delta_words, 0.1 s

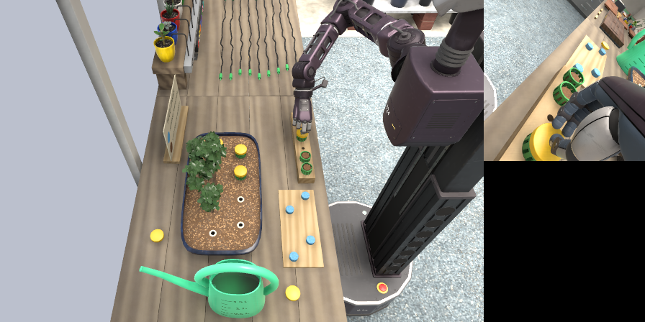R 216 973 867, 0 100 0, 0 0 -100, 5, tips 14 33 102, 19 51 104, 5 51 103, -8 34 55, -18 33 49. Base. Camera 1060, 0 80 60, 100 1 0

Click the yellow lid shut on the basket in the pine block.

R down 6 close 5t500503498i500497499m501498500r500500500l500500500 B500500500
